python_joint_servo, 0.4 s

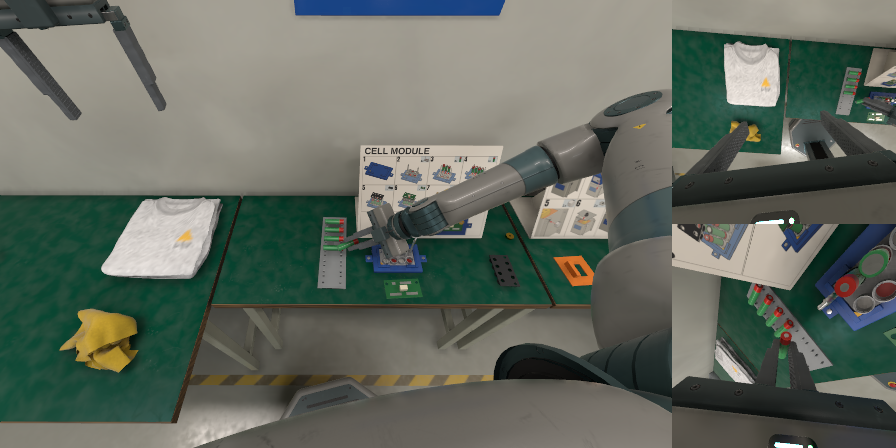R joints 89 49 -134 120 13 -20 10, 532 -153 889, 35 56 -75, -81 -22 -54, 16. L joints 120 38 -102 86 112 -98 47, 636 258 1300, 0 0 -100, 0 -100 0, 128. Torso joints 816. Base. Camera 129 -17 1533, 59 -13 -79, -22 -98 0
right.servo_j([1.552, 0.854, -2.347, 2.099, 0.236, -0.358, 0.173])
right.gripper.move(0.016)
left.servo_j([2.088, 0.670, -1.782, 1.504, 1.963, -1.713, 0.821])
left.gripper.move(0.128)
torso.move(0.816)
base.move(0.000, 0.000, 0.000)

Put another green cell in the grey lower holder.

right.servo_j([1.646, 1.022, -2.437, 2.119, -0.160, -0.178, -0.224])
right.gripper.move(0.000)
